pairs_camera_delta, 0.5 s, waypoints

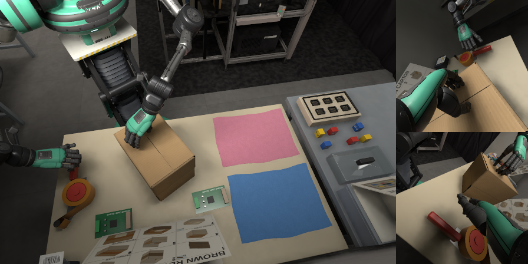R -516 125 865, -1 52 86, 94 -28 19, 0, tips 64 96 80, 23 81 105, 5 84 111, -13 78 106, -32 68 91. L -208 9 813, -1 51 86, 79 -53 32, 45, tips 16 -18 124, 21 -77 125, 4 -80 125, -12 -83 121, -27 -85 110. Base. Camera 1711, 0 -51 -86

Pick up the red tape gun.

R: position x=+3 y=+1 z=-8 rotation rx=+0.1 ry=+0.0 rz=+0.0 grip=+12 thumb thumb_x=+19 thumb_y=-41 thumb_z=+21 index index_x=-1 index_y=+21 index_z=+8 middle middle_x=+0 middle_y=+13 middle_z=+3 ring ring_x=+0 ring_y=+8 ring_z=+3 little little_x=+0 little_y=+3 little_z=+3 | L: position x=+3 y=+4 z=+9 rotation rx=+0.5 ry=+0.3 rz=-0.3 grip=+9 thumb thumb_x=+0 thumb_y=+6 thumb_z=+1 index index_x=+0 index_y=-4 index_z=+0 middle middle_x=+0 middle_y=-2 middle_z=+1 ring ring_x=+0 ring_y=+0 ring_z=+0 little little_x=+0 little_y=+0 little_z=+0 | base forward=+0 left=+0 turn_left=+0.0
